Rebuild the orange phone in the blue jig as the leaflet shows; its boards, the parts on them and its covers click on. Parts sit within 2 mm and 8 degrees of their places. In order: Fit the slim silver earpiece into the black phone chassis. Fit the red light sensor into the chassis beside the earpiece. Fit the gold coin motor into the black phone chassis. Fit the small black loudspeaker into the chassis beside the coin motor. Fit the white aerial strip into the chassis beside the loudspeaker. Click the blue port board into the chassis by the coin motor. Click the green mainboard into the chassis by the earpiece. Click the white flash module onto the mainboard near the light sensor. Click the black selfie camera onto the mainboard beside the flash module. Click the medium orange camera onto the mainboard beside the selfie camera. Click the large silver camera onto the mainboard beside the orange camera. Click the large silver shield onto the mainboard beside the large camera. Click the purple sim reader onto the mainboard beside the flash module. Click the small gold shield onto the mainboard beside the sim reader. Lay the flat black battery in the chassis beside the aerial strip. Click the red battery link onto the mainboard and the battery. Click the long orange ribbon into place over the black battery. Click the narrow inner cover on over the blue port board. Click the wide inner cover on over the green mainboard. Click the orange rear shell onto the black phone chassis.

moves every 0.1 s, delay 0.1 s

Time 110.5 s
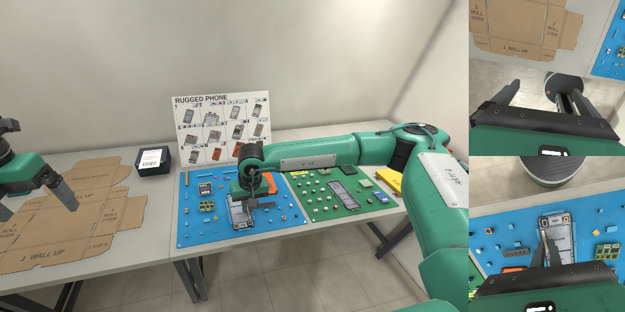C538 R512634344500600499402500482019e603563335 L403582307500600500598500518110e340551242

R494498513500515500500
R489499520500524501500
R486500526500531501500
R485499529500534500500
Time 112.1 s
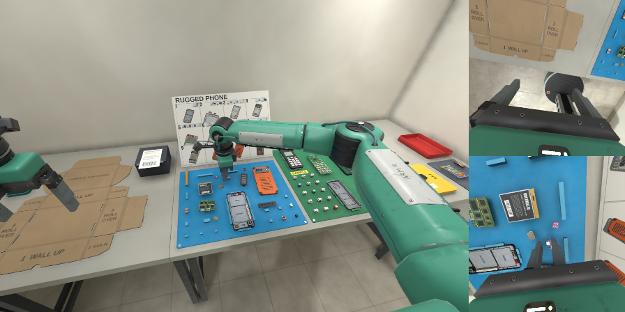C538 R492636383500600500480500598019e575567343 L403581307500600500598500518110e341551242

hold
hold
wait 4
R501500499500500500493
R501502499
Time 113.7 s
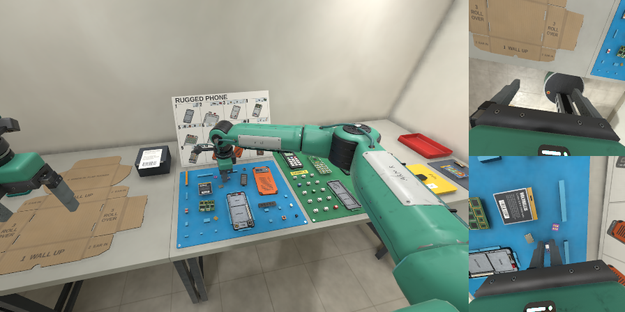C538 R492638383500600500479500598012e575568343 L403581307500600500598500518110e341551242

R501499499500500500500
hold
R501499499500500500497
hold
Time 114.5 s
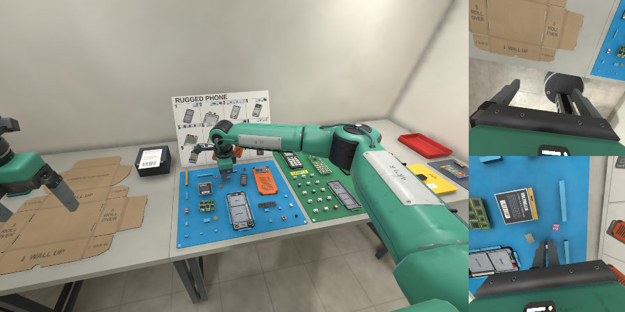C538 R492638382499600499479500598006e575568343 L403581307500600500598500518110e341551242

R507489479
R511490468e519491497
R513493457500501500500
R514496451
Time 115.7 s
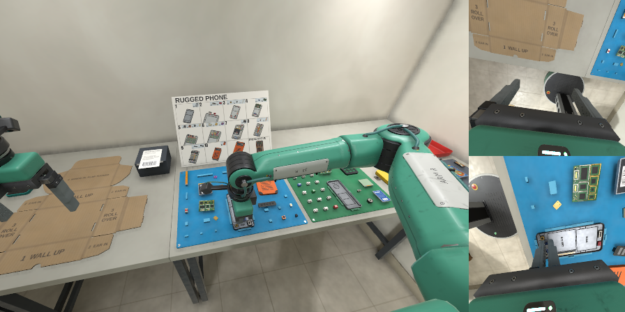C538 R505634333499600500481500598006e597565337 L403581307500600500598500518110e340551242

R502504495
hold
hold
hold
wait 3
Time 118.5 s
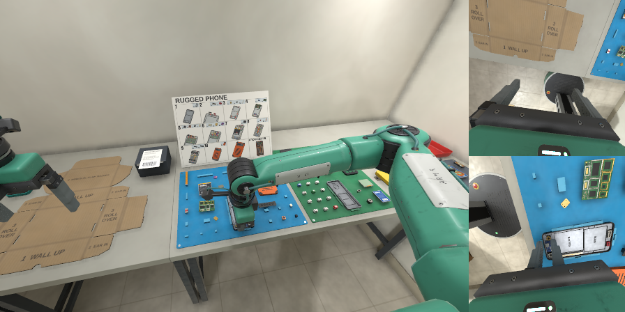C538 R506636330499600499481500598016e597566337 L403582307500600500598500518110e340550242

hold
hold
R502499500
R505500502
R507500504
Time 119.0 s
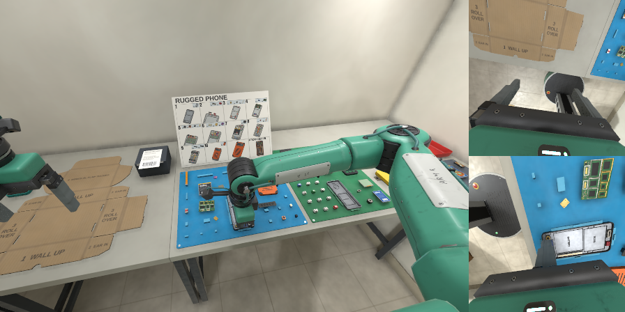C538 R506636331499600499481500598000e598566337 L403582307500600500598500518110e340550242

R506500503
R504502501
R502505500
R500508499
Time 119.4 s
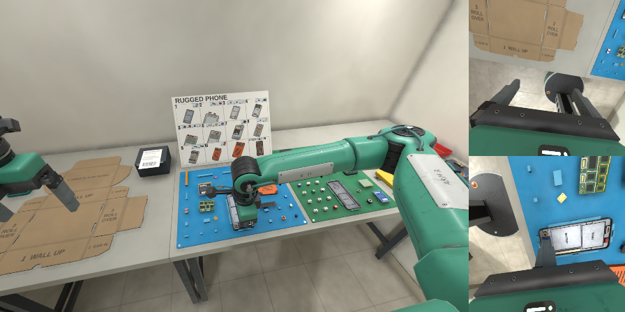C538 R508637332499600499481500598000e600566336 L403582307500600500598500518110e340550242

R500510499
R501511499
R501511499
hold
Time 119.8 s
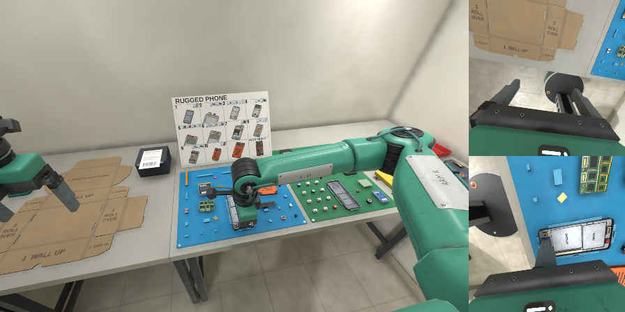C538 R508638333499600500481500598000e600567337 L403582307500600500598500518110e340551243

hold
R501508499
R501504499
R501498499
R501492499501500500540
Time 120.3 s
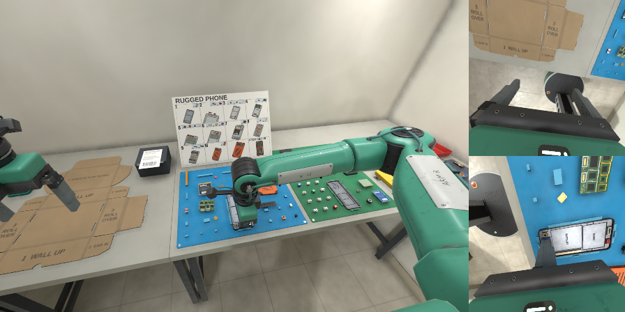C538 R508637332499600499481501598000e600566336 L403582307500600500598500518110e340550242

R501487499501500500540
R500486499500499500540
R498491500500496500536
R494496503500491500500
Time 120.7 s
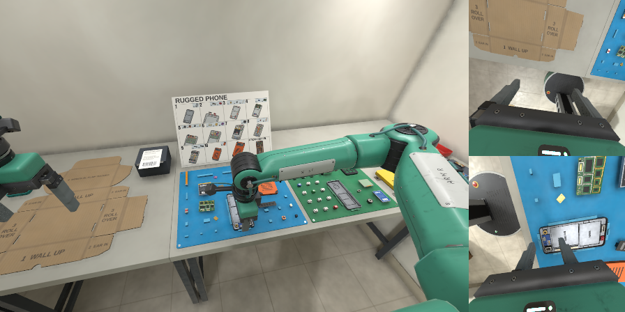C538 R507632332499600500478500598066e599564337 L403582307500600500598500518110e340550242

R488498507500483500500
R482499510500475500500
R478499512500469500500
R476499513500465500500e476497508
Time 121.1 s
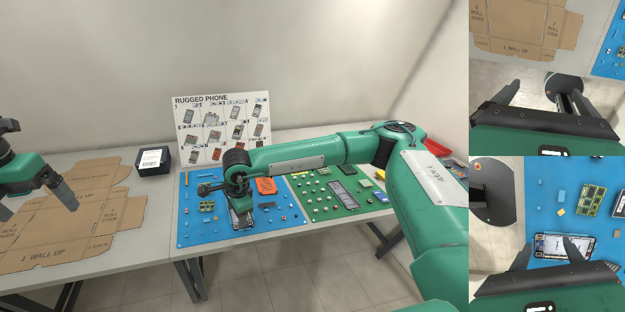C538 R500632337500600499446501584066e592564339 L403582307500600500598500518110e340550242

R475499514500464501500e475497507
R474499514500464501500e473498507 Le500502502
R474499514501464500500
R475499514501464500500
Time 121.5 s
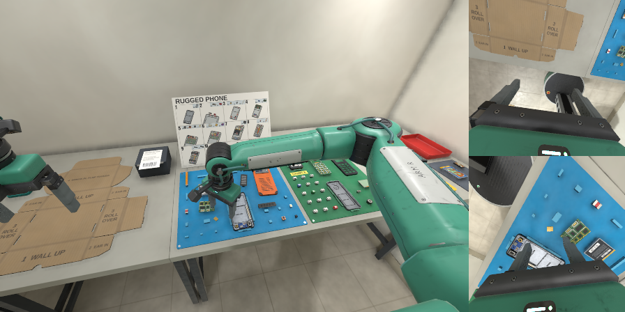C538 R489632343500600499410500543066e580563342 L403582307500600500598500518110e340551242

R476499514500465501500
R478501512500468501500
R484503509501476500500
R490505505501484500500
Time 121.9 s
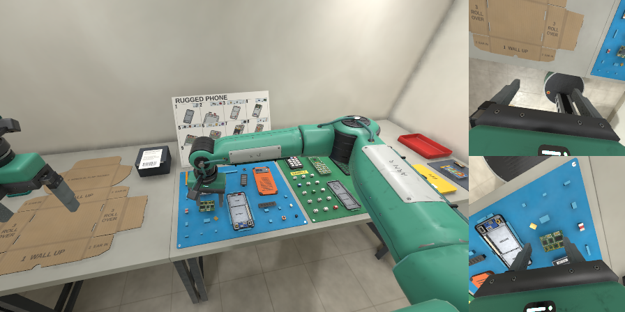C538 R479633349500600499400500499066e571563344 L403582307500600500598500518110e341551242

R495505502500492500500
R499503501500497501500
hold
hold
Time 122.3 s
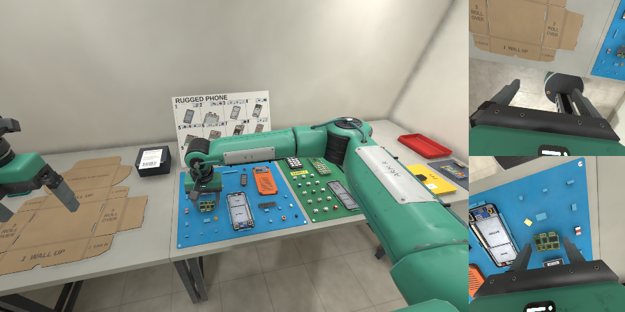C538 R477635350499600499400499490066e569565344 L403582307500600500598500518110e341551242

hold
R501500499
hold
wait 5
R501500499500500500493
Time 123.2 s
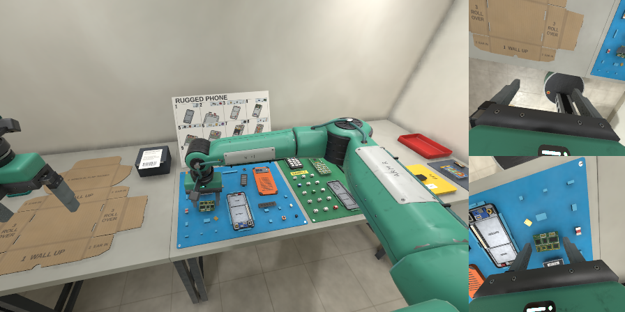C538 R477635350499600499400499491066e569565344 L403582307500600500598500518110e341551242

R501501499
R501503499
R501504499
R501504499
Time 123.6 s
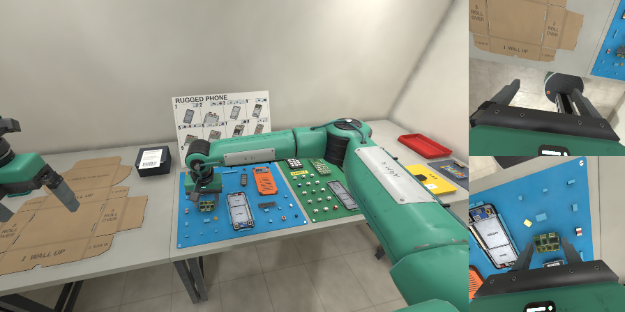C538 R477636350499600499400499491059e569565344 L403582307500600500598500518110e341551242

R501503500
hold
hold
R501499499500500500490
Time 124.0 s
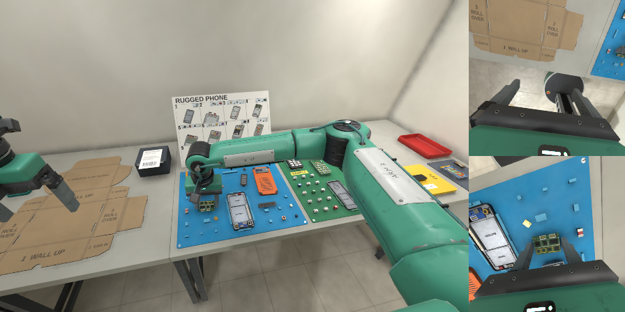C538 R477637350499600499400499491059e569566344 L403582307500600500598500518110e341551242

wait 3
R501499499500500500495
hold
hold
R501497499
R503495500
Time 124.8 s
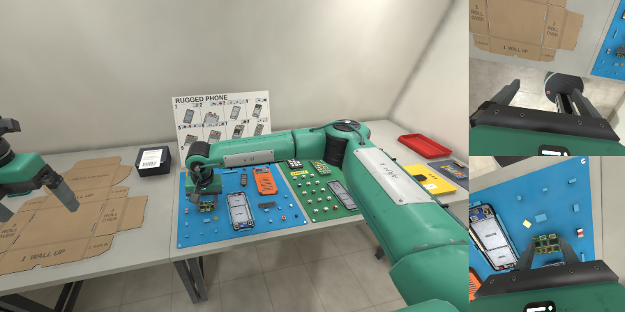C538 R477637350500600499400500491053e569566344 L403582307500600500598500518110e341551242

R508493501
R515493502500499500500
R527494505500497500500
R538497509500496500500
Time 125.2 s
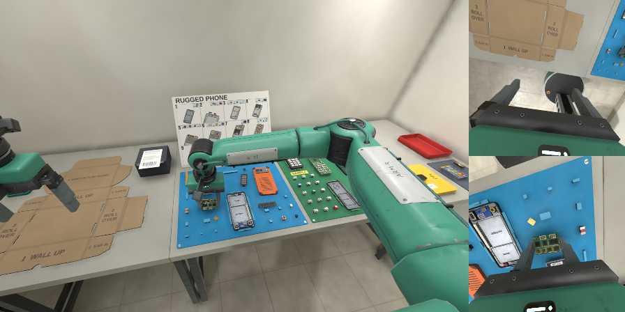C538 R481635350500600499400500490053e572565344 L403582307500600500598500518110e341551242

R544499510500495500500
R544500510500495500500
R535502507500496500500
R524504504e517498495
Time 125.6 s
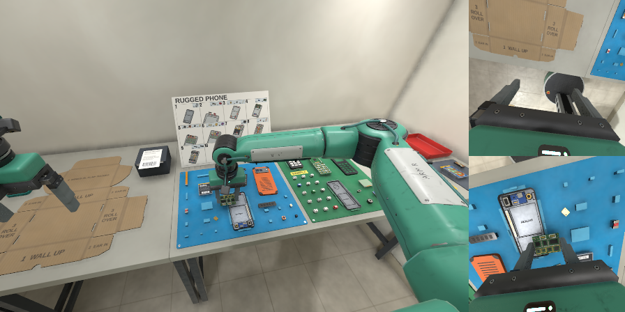C538 R498635355499600499401499483053e588564340 L403582307500600500598500518110e340551242

R512504502 Le501501503
R504502501
hold
hold
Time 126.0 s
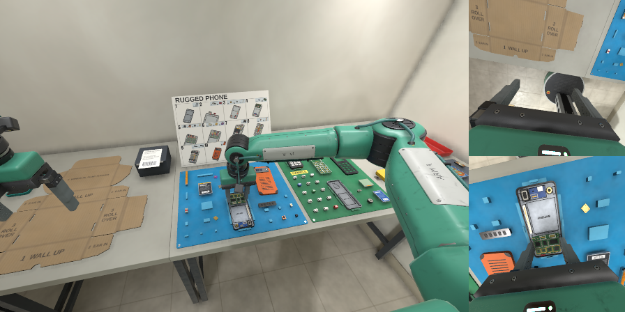C538 R504636356500600499402499481053e594562339 L403581307500600500598500518110e341551242

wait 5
R501500499
R501501499
R501502499
hold
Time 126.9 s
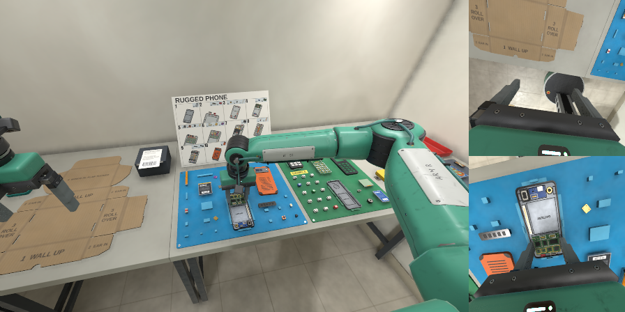C538 R504637356500600499402499481053e594563339 L403582307500600500598500518110e340551242

hold
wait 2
R501500500500499500510
R501500500500499500505
hold
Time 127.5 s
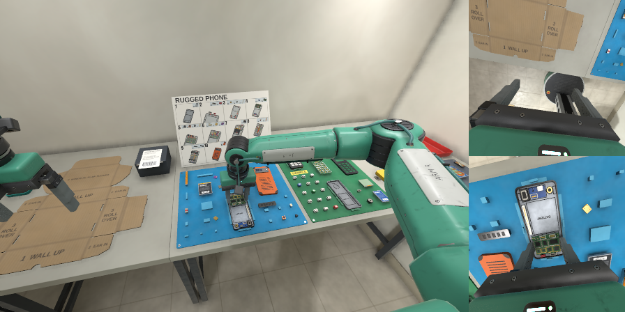C538 R504637356500600499402499481055e594563339 L403582307500600500598500518110e340551242

hold
hold
R501498499
R501497499
R501497499
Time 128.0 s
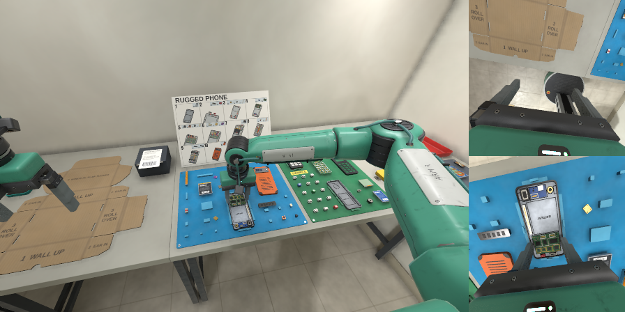C538 R504637356500600499402500481058e594563339 L403582307500600500598500518110e340551242

R501498499500500500506
hold
hold
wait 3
R500499499500500500460
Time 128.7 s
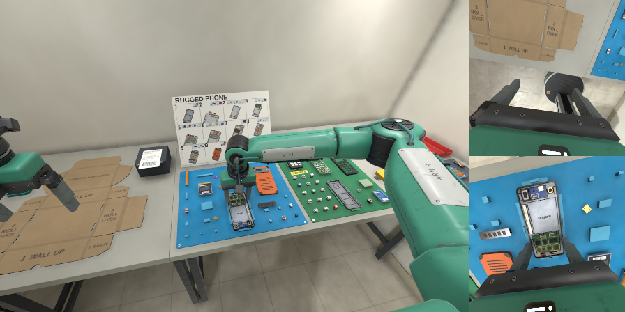C538 R504636356500600499402500481064e594563339 L403582307500600500598500518110e340551242

R500499499500500500460
R501499499501500500460
R501499499501500500462
hold
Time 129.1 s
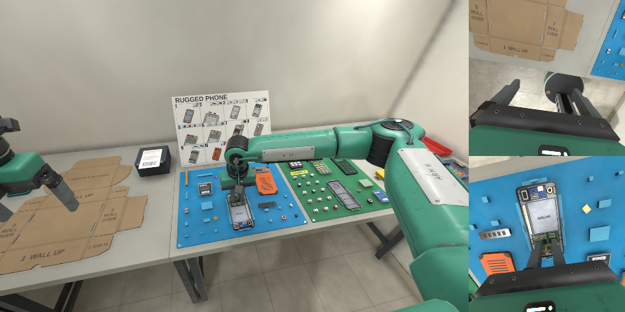C538 R504636356500600499402500481009e594563339 L403582307500600500598500518110e340551242

hold
R501500500
hold
R501502499
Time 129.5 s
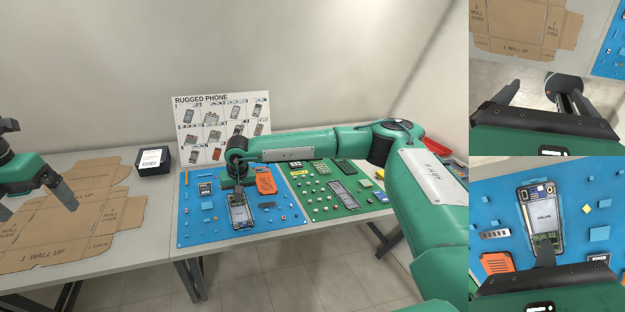C538 R504637356500600499402500481000e593563339 L403582307500600500598500518110e340551242

R501505499
R501508499
R501511500
R501513500
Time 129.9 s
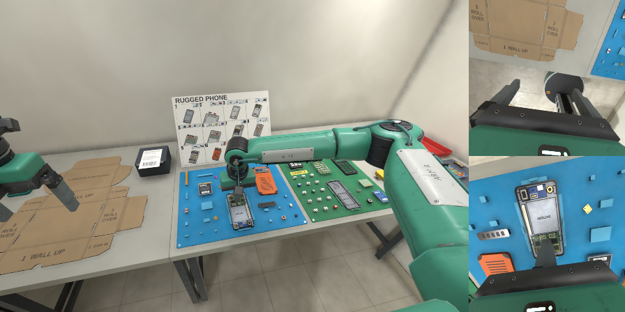C538 R504638357500600500402500481000e593563339 L403582307500600500598500518110e340551243

R501512499499500500500
hold
hold
hold
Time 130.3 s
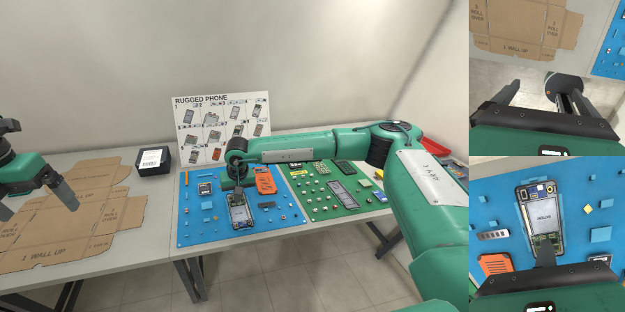C538 R504638357500600500402500480000e593564340 L403582307500600500598500518110e340551243

R501509499
R501505499
R501498499
R501491499500500500519
R501484499
R502483498
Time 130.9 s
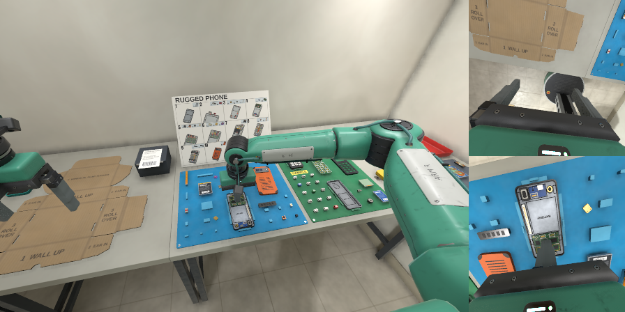C538 R504636356500600499402500480006e593563338 L403582307500600500598500518110e341551242

R506489498
R512495498
R523498497
R534499495
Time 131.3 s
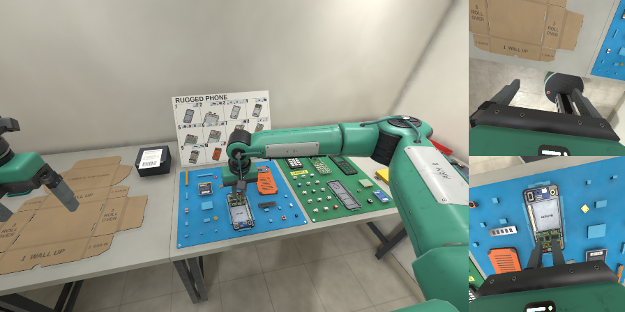C538 R508631356500600499402500480019e599561337 L403581307500600500598500518110e341551242

R544500493
R550500492
R552499493
R551499493
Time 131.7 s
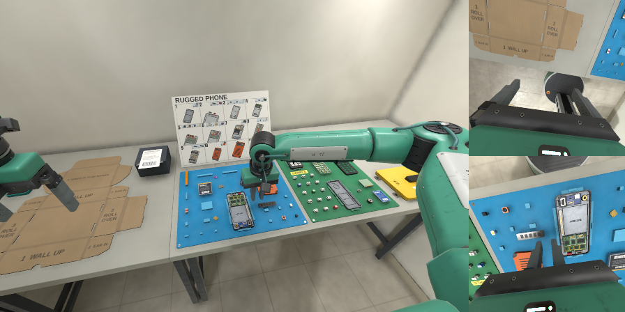C538 R527631353500600500402500480019e617561326 L403581307500600500598500518110e340551242

R548500493
R544502493e532499472
R534504494e523499478
R523505496
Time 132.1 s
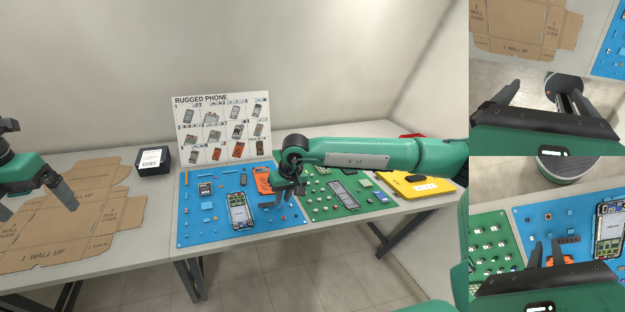C538 R545632350500600499402500480019e630561316 L403582307500600500598500518110e340551242

R511505498
R504503499
hold
R500500499
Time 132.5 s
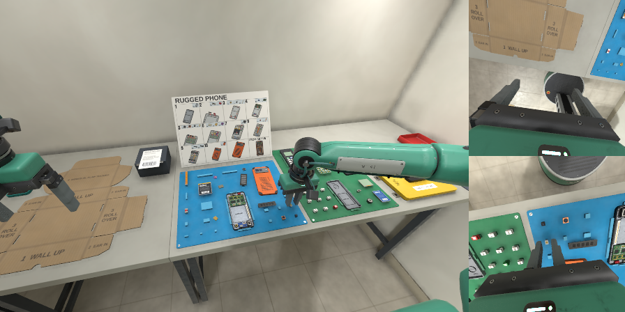C538 R551634349500600499402500480019e634561312 L403582307500600500598500518110e340551242

hold
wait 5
R500500499500500500493
R500502500
R501504500
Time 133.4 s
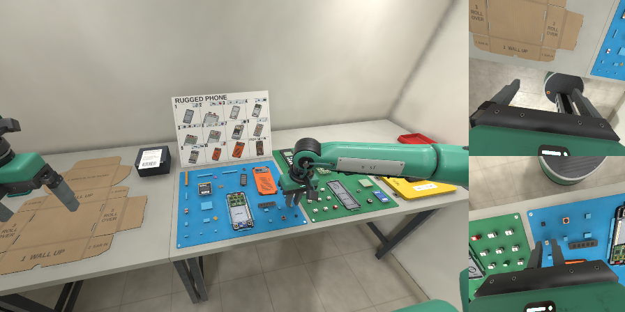C538 R551635349500600499402500480012e634562312 L403582307500600500598500518110e340551242

R501504499
R500503499
R500502499
hold
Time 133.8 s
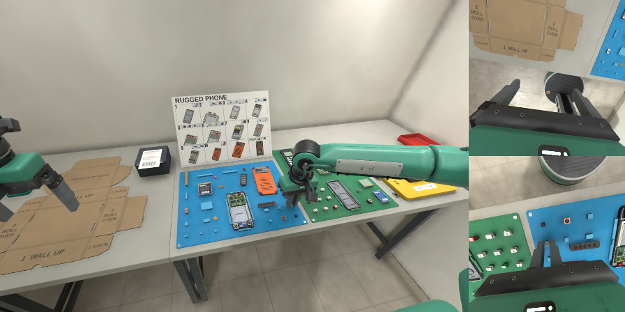C538 R551636349500600499402500480012e634562312 L403582307500600500598500518110e340551242

R501500499
R501500499500500501495
hold
R500499499500500500500
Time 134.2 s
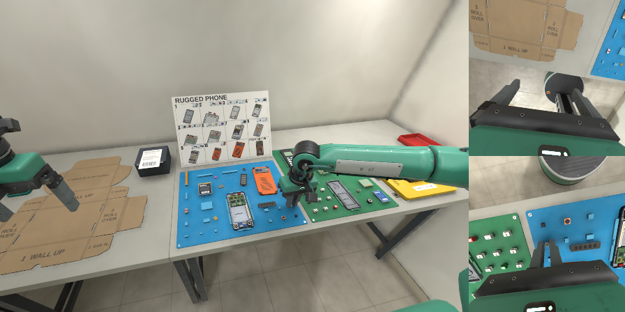C538 R551637349500600499402499480006e634563312 L403582307500600500598500518110e340551242

hold
R500499499500500500497
hold
hold
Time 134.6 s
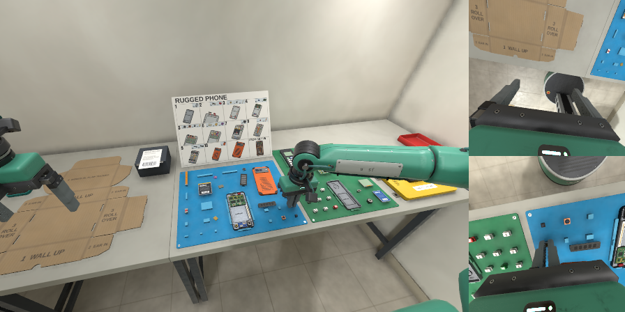C538 R551637349500600499402499480006e634563312 L403582307500600500598500518110e340551242

R500498499500500500507
R499496500
R496494501
R490493501
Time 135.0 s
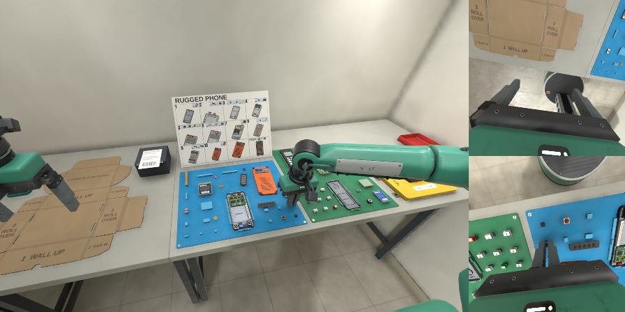C538 R551636350500600499402499480006e634562312 L403582307500600500598500518110e340551242

R480494504
R470496507
R460498509
R455499510e461498531
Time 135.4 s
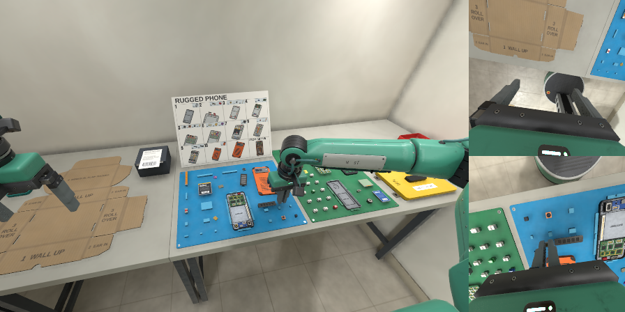C538 R538634353500600499402499481006e624562322 L403582307500600500598500518110e340551243

R453499510
R453499510
R456500509
R462500508
